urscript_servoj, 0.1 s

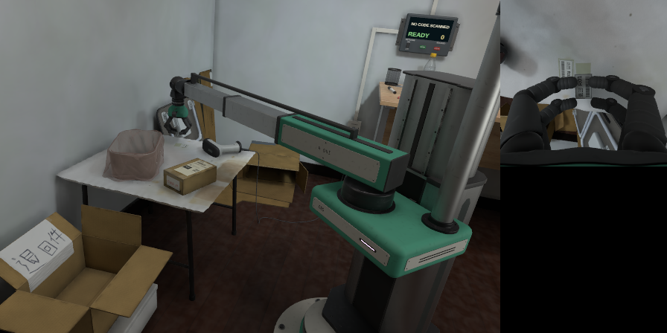R joints 77 281 281 0 -90 -48, 284 -1015 529, 0 0 -100, 87 -49 0, 13, tips 18 -15 129, 18 14 128, -18 18 130, -18 -18 130. Torso joints 444. Camera 794 636 1143, -45 -80 -41, -89 46 8
servoj([1.3428, 0.281, 0.281, -0.0043, -1.5688, -0.8356])
rq_move(228)
set_thumb([0.018, -0.015, 0.129])
set_index([0.018, 0.014, 0.128])
set_middle([-0.018, 0.018, 0.130])
set_ring([-0.018, -0.018, 0.130])
set_torso([0.444])

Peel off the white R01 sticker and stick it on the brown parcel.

set_index([0.018, 0.013, 0.129])
set_middle([-0.018, 0.013, 0.129])
set_ring([-0.018, -0.014, 0.129])
set_torso([0.435])
